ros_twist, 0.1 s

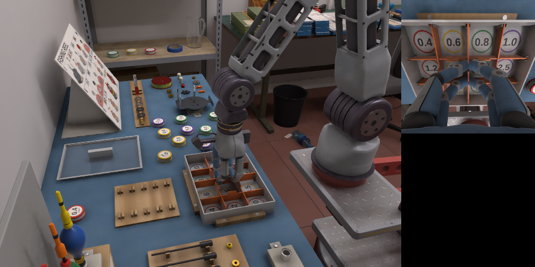R 686 26 35, 1 -2 -100, 2 -100 2, 0, tips 18 -5 145, 18 6 146, -18 5 146, -18 -6 145. Camera 903 634 583, -20 -82 -54, -97 24 0

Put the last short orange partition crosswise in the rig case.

twist: {linear: {x: -0.003, y: 0.001, z: -0.041}, angular: {x: 0.00, y: 0.00, z: 0.00}}
gripper: {position: 0.000}
thumb: {thumb_x: 0.000, thumb_y: 0.000, thumb_z: 0.000}
index: {index_x: 0.000, index_y: 0.000, index_z: 0.000}
middle: {middle_x: 0.000, middle_y: 0.000, middle_z: 0.000}
ring: {ring_x: 0.000, ring_y: 0.000, ring_z: 0.000}
